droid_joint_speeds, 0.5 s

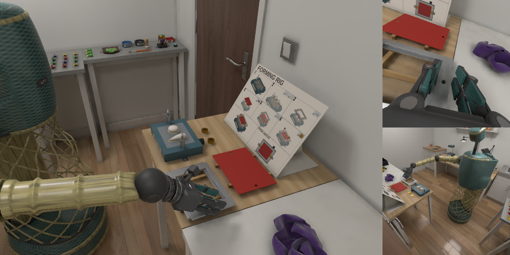R joints 74 54 100 80 95 33 -17, 986 -340 54, 64 46 -61, 58 -81 0, 38. Torso joints 639. Base. Camera 1048 -918 706, -18 81 -55, 98 22 0

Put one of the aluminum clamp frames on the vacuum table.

[0.04, 0.01, 0.00, 0.02, 0.00, 0.03, 0.02, 0.99, 0.000, 0.000, 0.000, 0.000]
